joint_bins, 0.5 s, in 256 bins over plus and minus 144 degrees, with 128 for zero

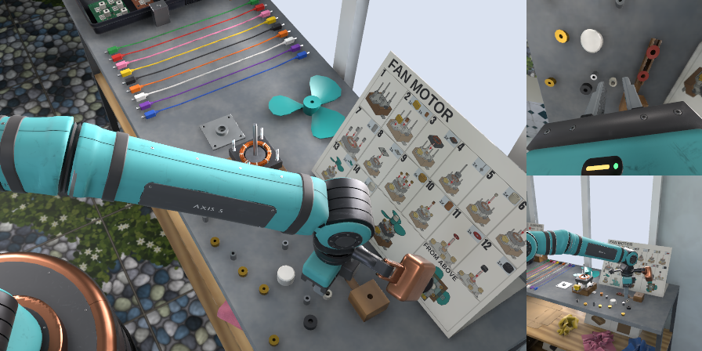R joints 12 12 99 0 69 36, 743 -148 48, 0 1 -100, 75 66 0, 30. Camera 542 -517 926, 13 57 -81, 97 -23 0

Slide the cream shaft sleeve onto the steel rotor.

128 128 128 128 128 128 69
